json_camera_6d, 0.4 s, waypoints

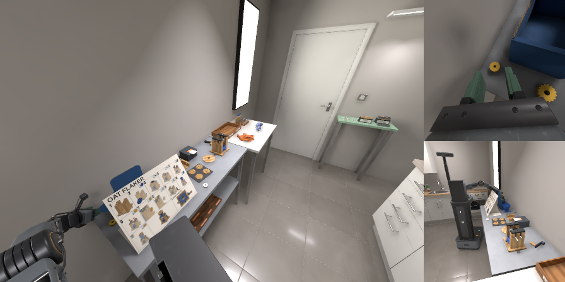R -642 380 773, 4 12 99, 100 1 -4, 40. Base. Head -130 29. Camera 772, 0 -87 -49
{"arm": {"position": [-0.642, 0.380, 0.773], "rotation": [0.012, -0.992, 0.123, 0.999, 0.008, -0.037], "gripper": 0.040}, "base": [0.000, 0.000, 0.000], "head": [-2.265, 0.509]}

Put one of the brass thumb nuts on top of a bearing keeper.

{"arm": {"position": [-0.640, 0.387, 0.832], "rotation": [0.019, -0.992, 0.121, 0.999, 0.015, -0.034], "gripper": 0.040}, "base": [0.000, 0.000, 0.000], "head": [-2.265, 0.509]}
